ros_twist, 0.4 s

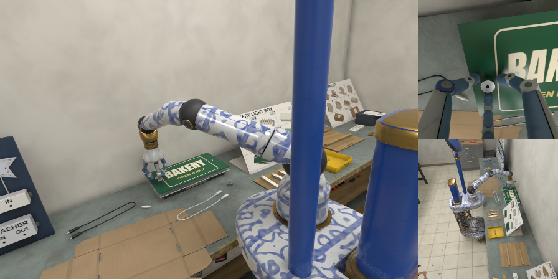R 636 250 76, 1 0 -100, -59 -81 0, 36, tips 0 -26 147, 22 13 146, -23 13 147. Base. Camera -303 475 594, 82 -45 -36, -51 -85 -10

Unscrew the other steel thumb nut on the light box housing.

twist: {linear: {x: 0.001, y: 0.000, z: 0.002}, angular: {x: 0.01, y: 0.00, z: -1.35}}
gripper: {position: 0.036}
thumb: {thumb_x: 0.000, thumb_y: 0.000, thumb_z: 0.000}
index: {index_x: 0.000, index_y: 0.000, index_z: 0.000}
middle: {middle_x: 0.000, middle_y: 0.000, middle_z: 0.000}
cmd_vel: {linear: {x: 0.000, y: 0.000}, angular: {z: 0.000}}
